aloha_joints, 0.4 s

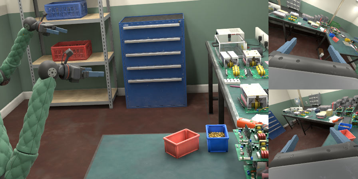R joints -8 32 58 144 -123 77 1, 470 -613 335, 97 -11 -23, -11 -99 5, 110. L joints 47 37 -24 131 -115 65 19, 684 80 417, 57 -78 -26, -79 -61 11, 110. Torso joints 595. Camera -327 -1942 761, 57 76 -32, 78 -62 -8
[0.823, 0.641, -0.416, 2.293, -2.011, 1.130, 0.337, 1.00, -0.142, 0.564, 1.016, 2.510, -2.151, 1.346, 0.010, 1.00, 0.595]

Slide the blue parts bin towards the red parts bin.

[0.823, 0.642, -0.417, 2.292, -2.011, 1.131, 0.337, 1.00, -0.136, 0.575, 0.996, 2.490, -2.180, 1.347, 0.017, 0.64, 0.595]
